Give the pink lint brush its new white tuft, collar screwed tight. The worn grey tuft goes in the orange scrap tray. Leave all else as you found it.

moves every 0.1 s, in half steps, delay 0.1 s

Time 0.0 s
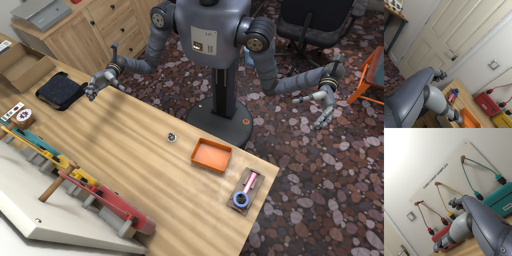C558 R402648390549497413417466455096t515488623i521606624m504606625r487607622l472604602e413717496 L582670365408515463463502593096t515512623i521394624m504394625r487393622l472396602e577723442

hold
R500496500 L500496500
R500484500e500484500 L500484500e500484500
R500468500e500466502 L500468500e498466500
R500452500e500456498 L500454502e502456500
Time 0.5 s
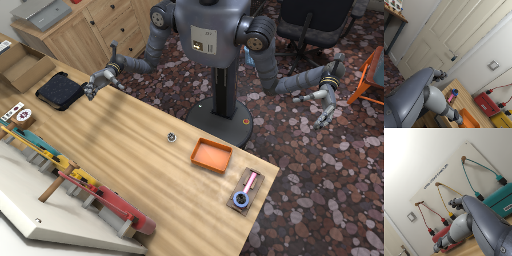C558 R402644390549496413417466455096t515488623i521606624m504606625r487607622l472604602e413714496 L582666364408515463463502593096t515512623i521394624m504394625r487393622l472396602e577719442

R500448500e497456492 L500448502e506454497
R500450500e497456494 L500450500e506456499
R500456500e500458498 L500454498e504456499
R500460502e500458502 L500460500e500458500
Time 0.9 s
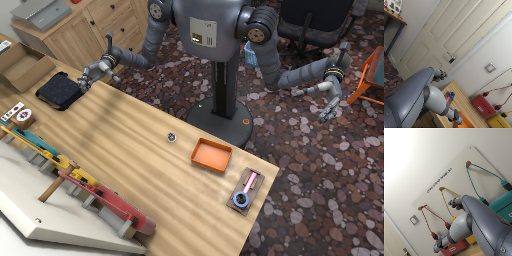C558 R402634390549497413418466455096t515488623i521606624m504606625r487607622l472604602e412704495 L582656364408515463463502593096t515512623i521394624m504394625r487393622l472396602e578710442

R500458502e500458500 L500458500e498460500
R500460500e500458502 L500460500e498460500
R500462500e502460502 L500462500e496460501
R500472500e504462509 L500470500e491462504
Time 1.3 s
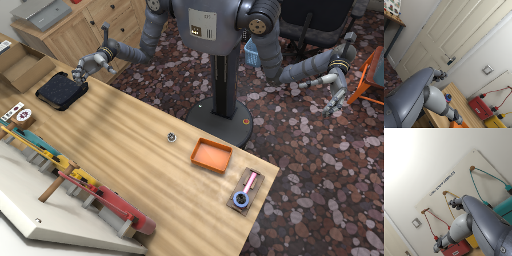C558 R402625390549497413418466455096t515488623i521606624m504606625r487607622l472604602e412695495 L582647365408515463463502593096t515512623i521394624m504394625r487393622l472396602e578701442

R500484500e504474509 Le491476504
hold
hold
L500498500
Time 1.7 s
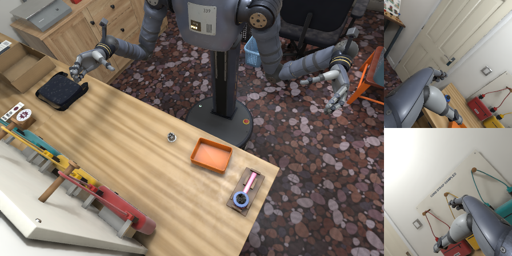C558 R402624390549497413417466455096t515488623i521606624m504606625r487607622l472604602e413692496 L582645365408515463463502593096t515512623i521394624m504394625r487393622l472396602e577698442

hold
hold
B503500508
B509500524
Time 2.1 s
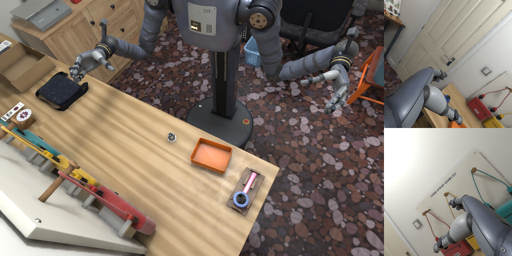C558 R403623389550496413418466454096t515488623i521606624m504606625r487607622l472604602e412692495 L583645365408515463463502593096t515512623i521394624m504394625r487393622l472396602e577698442

B517501543
R501502492 L501502496 B522501556
B524501560
B522501557
